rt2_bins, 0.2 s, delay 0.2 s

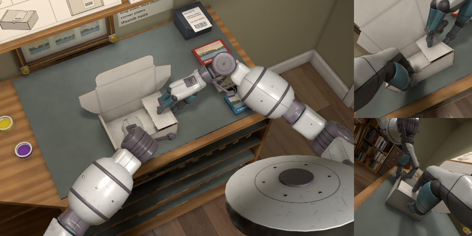R 709 -61 902, 10 47 -88, 1 88 47, 24, tips 22 28 153, 22 90 156, 8 54 93. L 647 79 874, 0 -9 -100, -100 2 0, 0, tips 21 -49 152, 29 -67 154, 5 -67 154. Base. Camera -50 345 2261, 45 -26 -85, -46 -89 3

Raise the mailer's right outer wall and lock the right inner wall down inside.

0 128 129 123 98 128 128 205 128 128 128 128 128 128 128 128 128 128 128 128 128 128 128 255 128 128 128 128 128 128 128 128 128 128 128 128
